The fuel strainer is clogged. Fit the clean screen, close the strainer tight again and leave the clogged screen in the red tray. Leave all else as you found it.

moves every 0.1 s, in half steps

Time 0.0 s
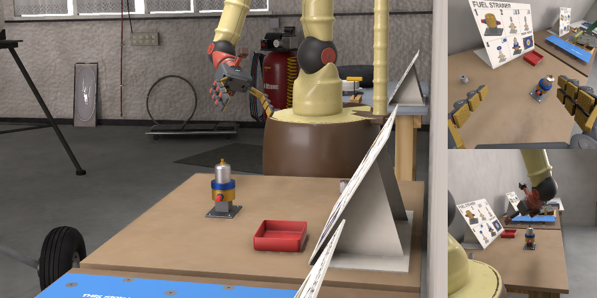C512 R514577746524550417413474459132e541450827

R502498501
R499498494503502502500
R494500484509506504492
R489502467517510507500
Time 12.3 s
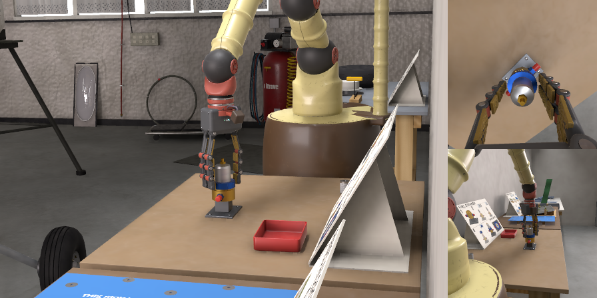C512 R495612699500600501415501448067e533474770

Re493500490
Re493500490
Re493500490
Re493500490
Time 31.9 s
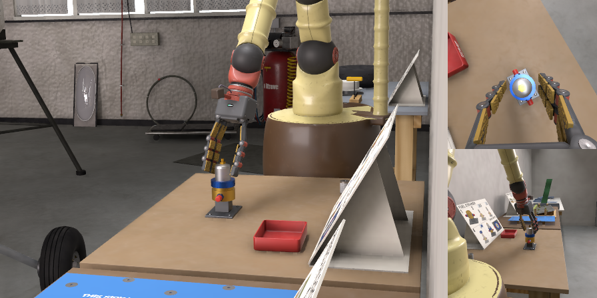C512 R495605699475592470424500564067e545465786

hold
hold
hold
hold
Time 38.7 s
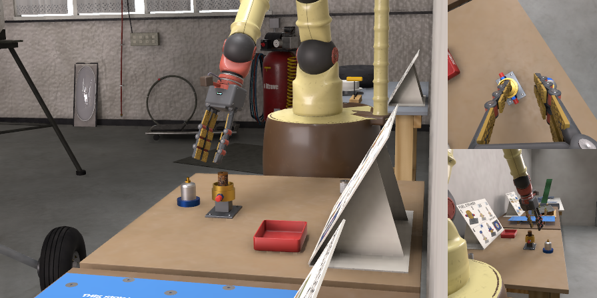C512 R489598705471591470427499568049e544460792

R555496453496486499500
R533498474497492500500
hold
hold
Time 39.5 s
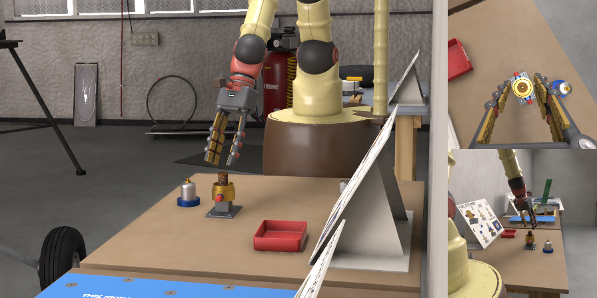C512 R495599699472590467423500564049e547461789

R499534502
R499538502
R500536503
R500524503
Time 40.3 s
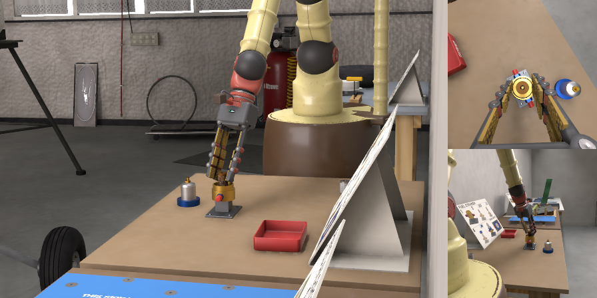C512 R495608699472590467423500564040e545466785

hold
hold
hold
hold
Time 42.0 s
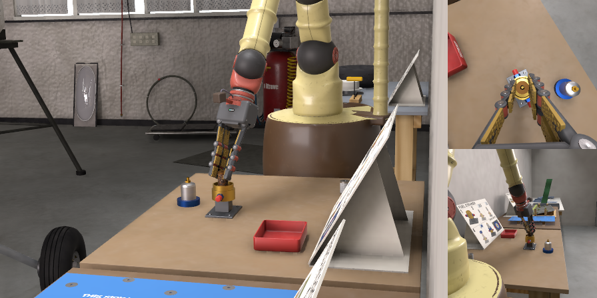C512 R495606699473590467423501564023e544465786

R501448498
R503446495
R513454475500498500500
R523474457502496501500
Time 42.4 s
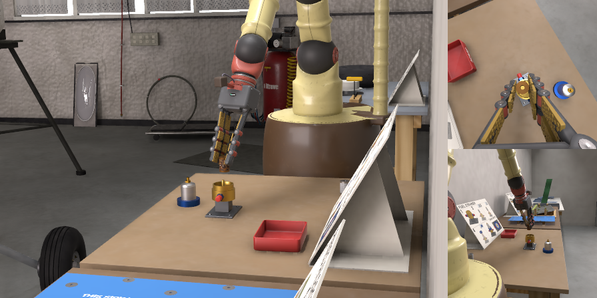C512 R497597696473590467423500564023e547461788

R536494432500494500500
R541502414500494500500
R547506406498494499500
R550506406497492500500
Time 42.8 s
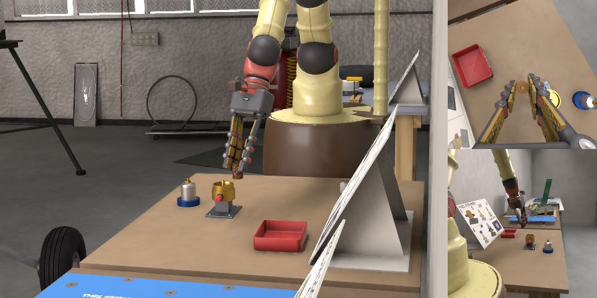C512 R505599678474591466420500560023e549466779

R549504407497492500500
R550504408498492499500
R549504407498492499500
R548506404497492500500
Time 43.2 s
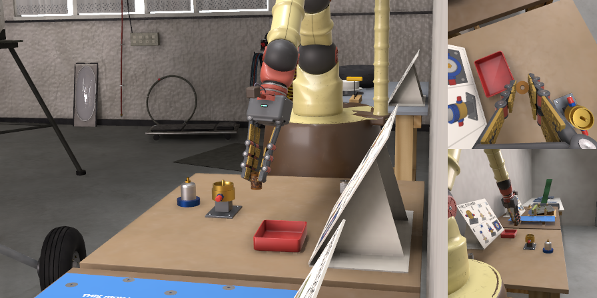C512 R515600659476591465417500556023e552474768

R547508406497492500500
R548508409497492500500
R540522423
R531536443498496499500
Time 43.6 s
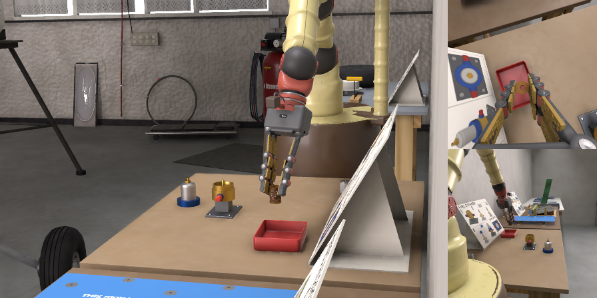C512 R523603643477591464415499553023e556484757

R516542470
R506534487
R502518501497498500500
hold
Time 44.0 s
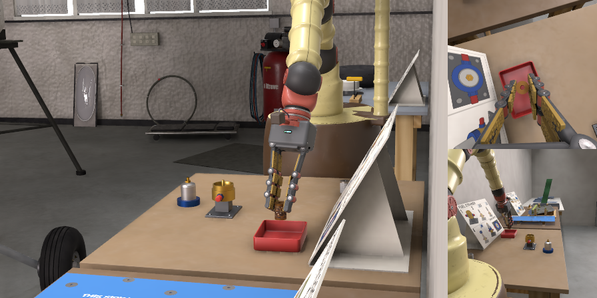C512 R525611638478590463414500552023e556491752

R499496504
hold
hold
hold
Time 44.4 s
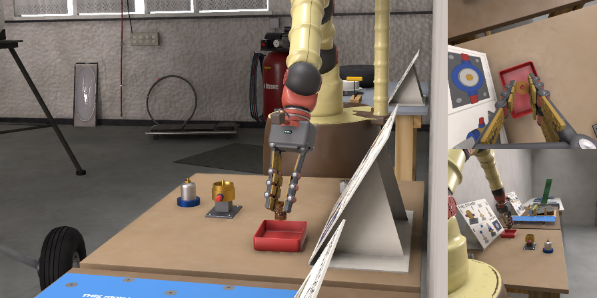C512 R525611638478590463414500551023e556491752

R500516503
R500536503
R499552504
R499546502
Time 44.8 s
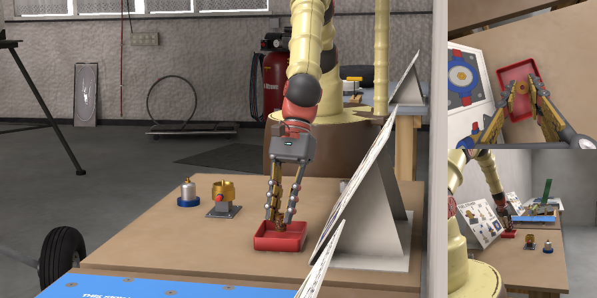C512 R525618638478590463414500551023e556495750

R499534504
R502522504
hold
R499502504
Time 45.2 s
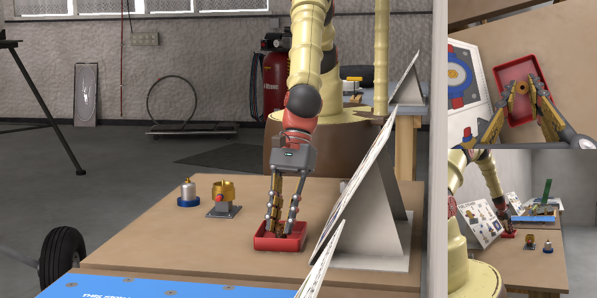C512 R525624638478590463414500551023e556498748

hold
hold
hold
R500496503500500500516
hold
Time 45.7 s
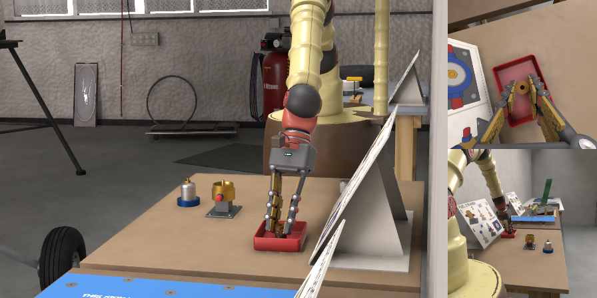C512 R525624638478590463414500551023e556498748

hold
hold
hold
hold
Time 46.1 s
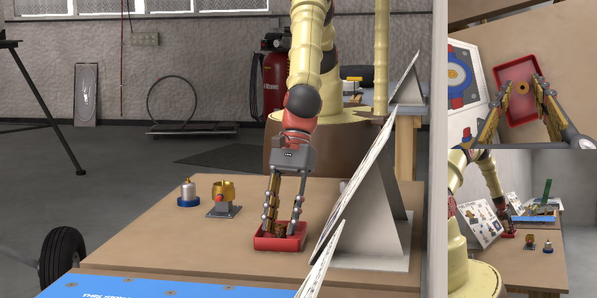C512 R525624638478590463414500551040e556498748

R499484504
R499466504
R501436506
R505412511
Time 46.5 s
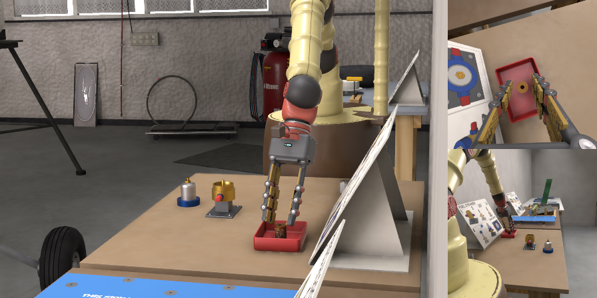C512 R525616638478590463414500551040e556495750

R513402526500498500500
R524412549501496498500
R537438573503492500503
R547466590503490500500
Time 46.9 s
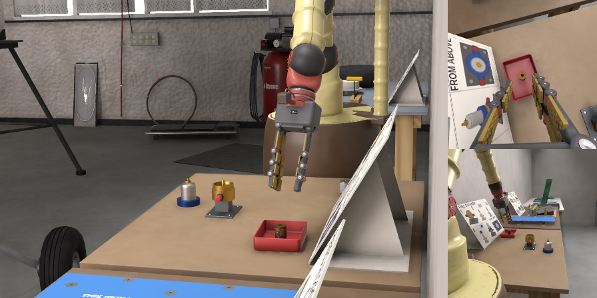C512 R529602646479590462413500549040e559480760

R553488601504488498504
R552496606504488498500
R552498606504488498500
R554500607503490500500
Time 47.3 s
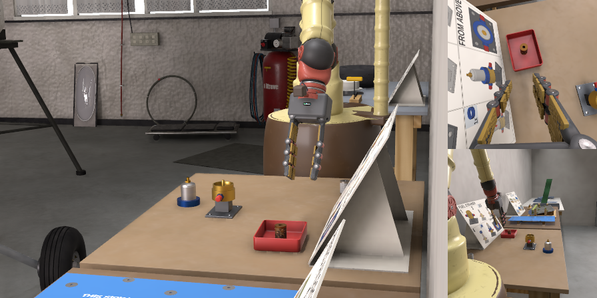C512 R541601669483591462409500541044e563468772

R557498607503490500500
R557498607504488498500
R554498607504488498504
R554500607506488499500
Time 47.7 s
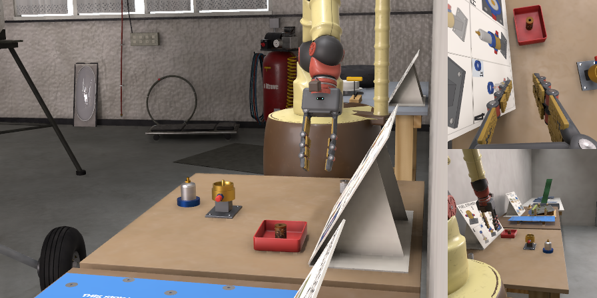C512 R551600687486591462406500535044e567460785

R554500607506488499505
R557500607504488498500
R555500605504490498506
R557500607504488498500
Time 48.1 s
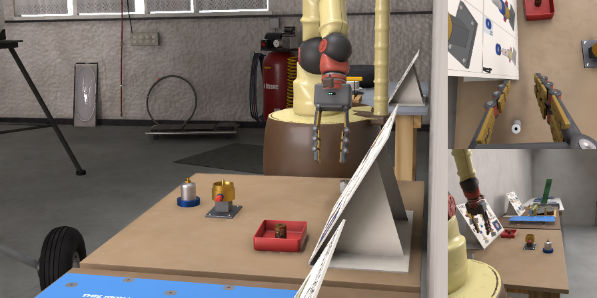C512 R563600710490592463404500526050e572454799

R555502605504488498500
R555506605504488498500
R547518592503490500500
R538538574503492500500
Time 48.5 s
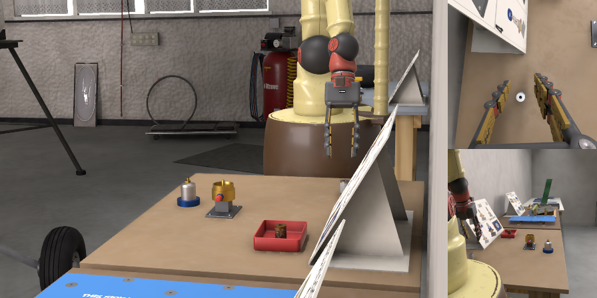C512 R573603729492593463402499519050e575452813

R527552549
R514552525
R505538511501498498500
hold
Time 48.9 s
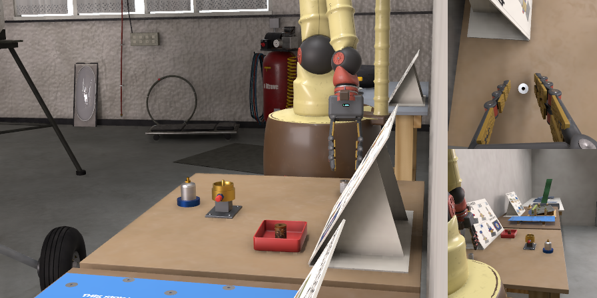C512 R576612733493593464401500517050e576459815

hold
hold
hold
R501510506500500500494
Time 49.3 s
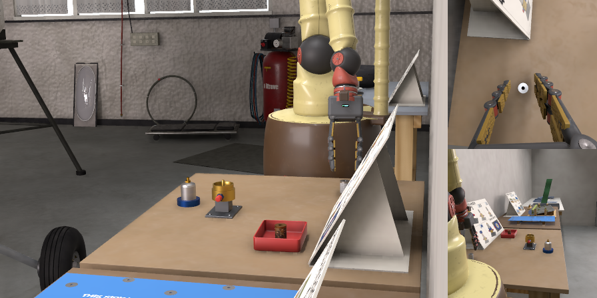C512 R576612734494593464401500517050e575459815

R500526507500502500492
R499540509
R498540506
R498536506
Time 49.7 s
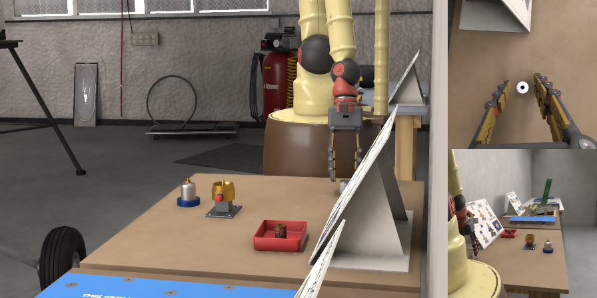C512 R576621735493593465402500518046e576465814

R499528504
R500514503
hold
hold
R499498504500500500460
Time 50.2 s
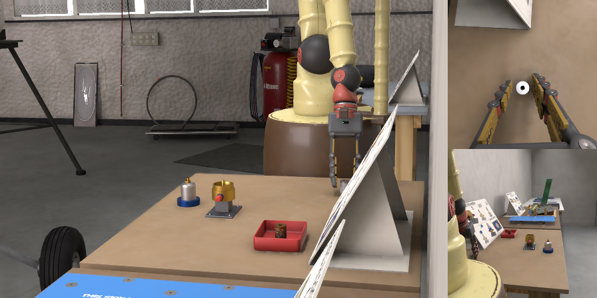C512 R576624735493593464402500518042e576469814

R498498503498500499460
R499498502498500499460
hold
R500496503500500500463
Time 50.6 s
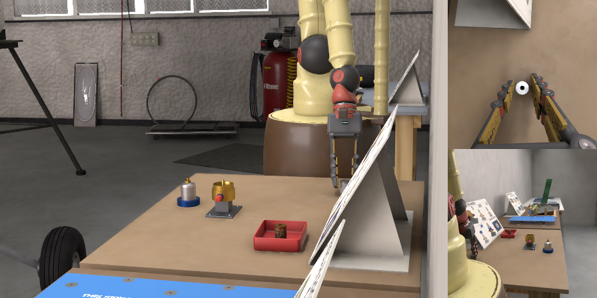C512 R576624735494593464402501518030e575470814

R500496503
hold
hold
hold
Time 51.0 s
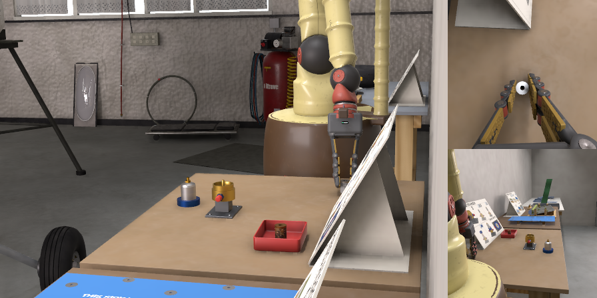C512 R576624735494593464402501518024e575470814

hold
hold
hold
R499476502
R498452503
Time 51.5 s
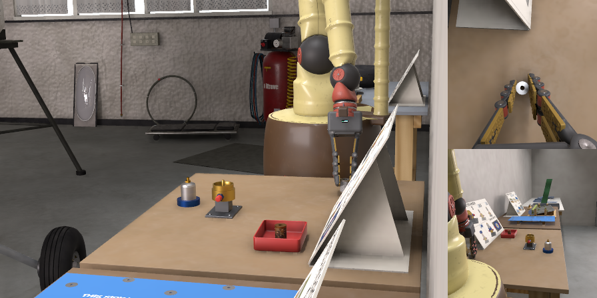C512 R576621735494593464402501518024e575469814

R493422500
R483406496502502501500
R463400483502508501500
R440412474502512501500
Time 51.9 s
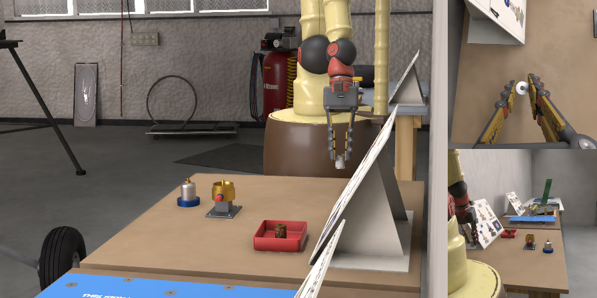C512 R571604733493593464402500521024e574453815

R415436464500516500500e476460483
R400458458500518500500
R393478458500520500500
R389488456500520503500
